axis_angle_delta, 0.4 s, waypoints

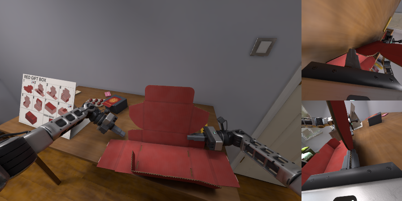R 482 -201 65, 16 98 -10, 97 -18 -18, 2. L 542 129 30, -15 -74 -65, -13 -64 76, 0. Base. Head -2 32. Camera 129 -3 494, 85 -3 -53, -4 -100 0

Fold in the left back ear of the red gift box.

right position: 0.0 0.0 -0.3; rotation: -0.74 0.65 -0.19 0.5; gripper: 0.0
left position: -0.6 -3.5 -0.5; rotation: -0.96 0.16 0.23 0.4
base: 0.0 0.0 0.0
